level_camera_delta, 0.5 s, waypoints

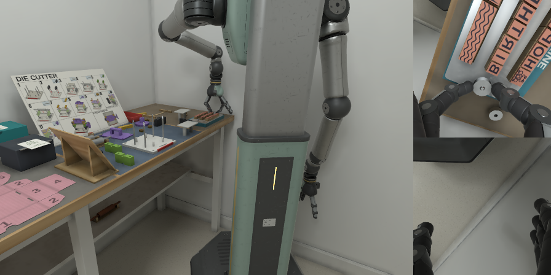R 530 774 1127, 5 100 1, -22 0 98, 126, tips 0 -75 145, 23 74 147, 0 74 147, -23 74 147. L 51 349 1417, -1 100 -1, -99 -1 13, 22, tips 0 21 143, 23 -94 137, 0 -19 145, -23 -93 137. Base. Camera 1207, 1 34 94, 100 -2 0

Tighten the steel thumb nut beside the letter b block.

R500500500t500500500i500500500m500500500r500500500 L499500500500460500498t500500500i500501500m500501500r500500500 B500500500
